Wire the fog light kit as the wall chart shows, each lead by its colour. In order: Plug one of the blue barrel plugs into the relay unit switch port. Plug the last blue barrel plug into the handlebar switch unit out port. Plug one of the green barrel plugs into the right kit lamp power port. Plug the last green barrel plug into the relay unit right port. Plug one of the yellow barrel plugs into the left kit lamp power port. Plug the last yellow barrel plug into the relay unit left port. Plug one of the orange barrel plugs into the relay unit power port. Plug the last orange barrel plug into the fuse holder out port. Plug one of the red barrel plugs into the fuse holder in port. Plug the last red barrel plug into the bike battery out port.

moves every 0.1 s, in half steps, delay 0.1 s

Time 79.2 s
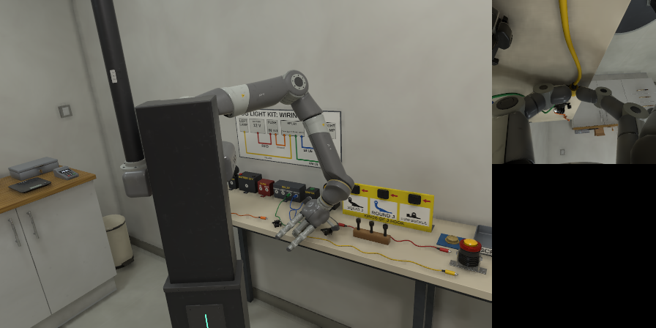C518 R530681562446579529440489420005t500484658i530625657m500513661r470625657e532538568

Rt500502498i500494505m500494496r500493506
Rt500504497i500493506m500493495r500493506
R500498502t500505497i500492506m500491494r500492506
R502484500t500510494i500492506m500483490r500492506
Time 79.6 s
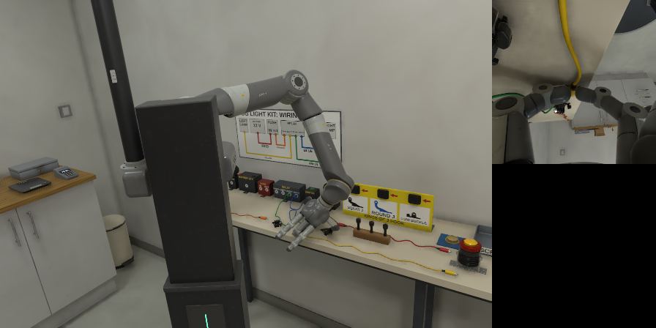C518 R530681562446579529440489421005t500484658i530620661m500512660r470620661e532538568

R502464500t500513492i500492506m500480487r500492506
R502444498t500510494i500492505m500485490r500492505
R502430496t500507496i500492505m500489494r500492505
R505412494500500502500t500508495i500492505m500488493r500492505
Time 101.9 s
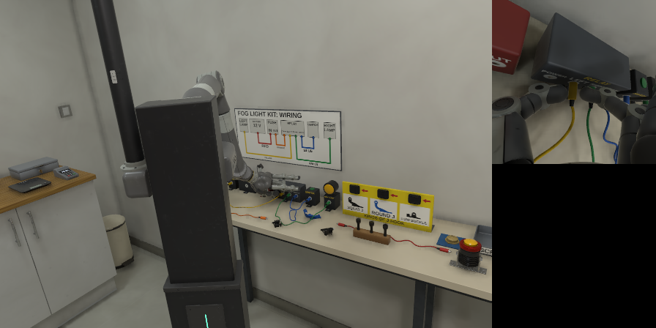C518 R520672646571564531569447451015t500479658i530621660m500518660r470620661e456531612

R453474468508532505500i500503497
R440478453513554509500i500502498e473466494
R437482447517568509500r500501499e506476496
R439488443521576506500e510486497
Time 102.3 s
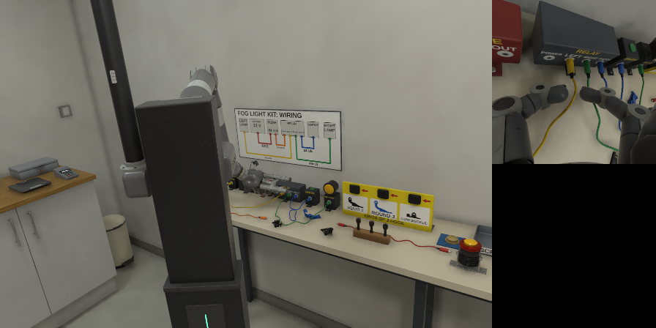C518 R508667636575566511549457424015t500480658i530624657m500518660r470624657e452525611

R443494443522578504500
R441498443522578502500
R441500443520578498500
R443502439520576494500
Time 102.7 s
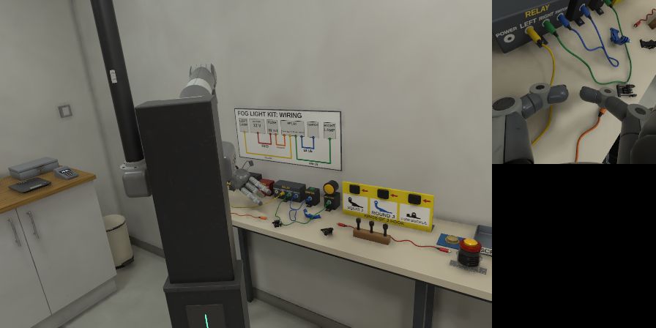C518 R495666623571568479497474403015t500480658i530624657m500518660r470625657e450524610

R449508440517568493500
R455514446511558493500
R470518456508540495500
R486520471504522498500
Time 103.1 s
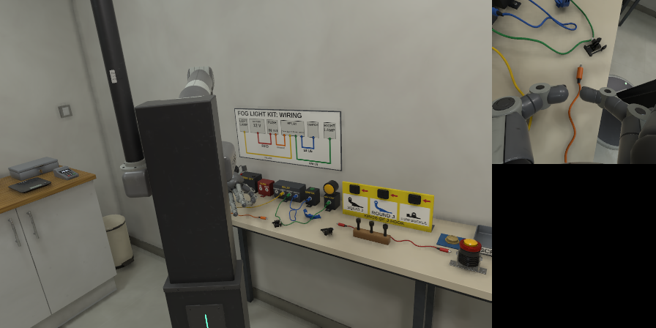C518 R485669611561568459456486411015t500480658i530624657m500518660r470625657e448527611

R493512485500510498500
R498504496
hold
hold
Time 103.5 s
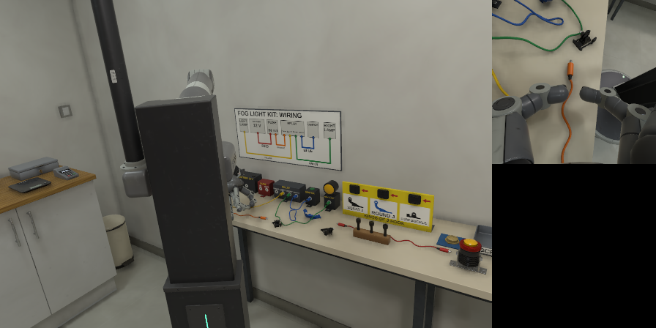C518 R484670609560567456452487413015t500480658i530624657m500518660r470625657e447529611

R513510493
R527518486
R533524481
R534524479
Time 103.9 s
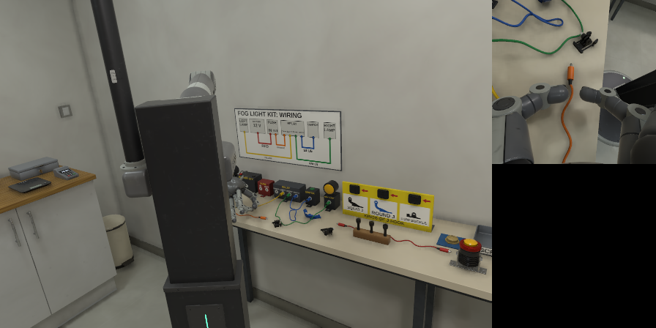C518 R489674606560567456452486413015t500480658i530624657m500518660r470625657e450531612

R533524481
R529522484500500502500
R519520488
R512516495t500504500m500495500
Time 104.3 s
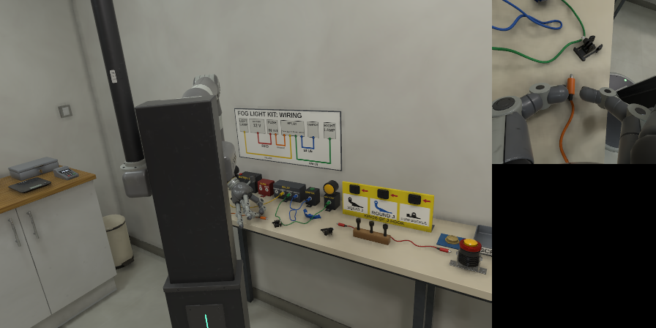C518 R495679602559568456452486414015t500480658i530624657m500518660r470625657e453535612

R504512498t500505500
R500508498t500505500m500495500
R498504500t500504500m500495500
Rt500504500m500495500
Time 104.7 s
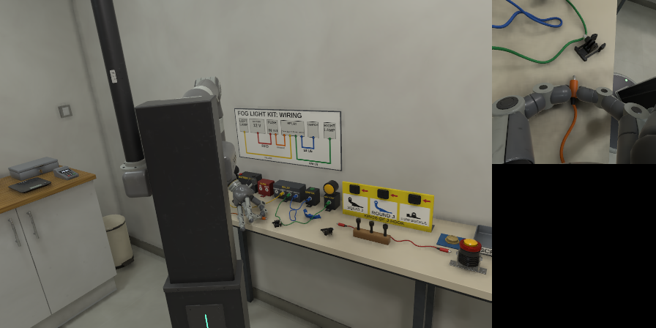C518 R496681602559568456452486414005t500485658i530624657m500513661r470625657e453537613

Rt500500499m500498498
Rt500501498i500497503m500495496r500496503
Rt500503497i500493506m500492495r500493506
Ri500493506r500493506
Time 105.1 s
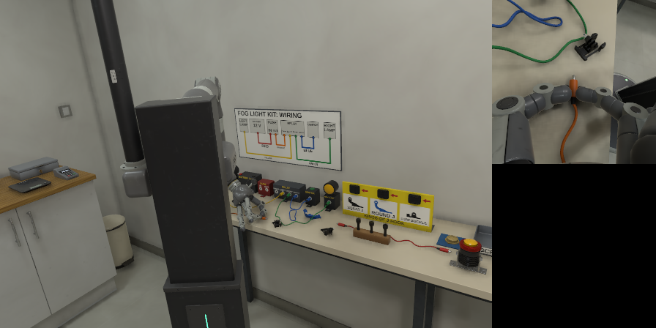C518 R495681602559568456452486414005t500484658i530623658m500512660r470622659e453537613

R500498500t500505497i500492506m500490495r500492506
R502486500t500510493i500492506m500483489r500492506e510490499
R504474502t500515490i500492506m500476484r500492506
R509466511498490502500i500492505r500492505
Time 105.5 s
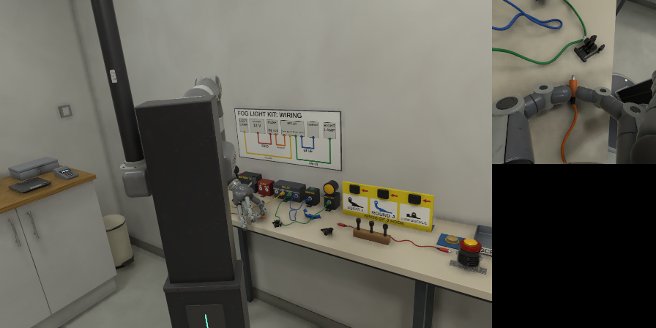C518 R496678602559568456452486413004t500484658i530612667m500512660r470612667e454534612

R516462523494478502500t500517489i500492505m500475483r500492505
R521472534490464505500t500515490i500492505m500477485r500492505
R524486546487450507500t500517489i500492505m500475483r500492505
R524492552482442505500i500493504
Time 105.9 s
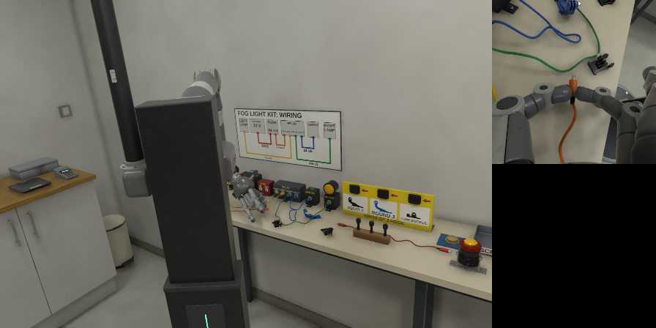C518 R500672610566568468477478405004t500484658i530603673m500512660r470602673e453528611

R523490554482438505500i500496502
R518490553482436503500r500499500
R518490553482436501500i500498500
R519494555482436499500e492494499
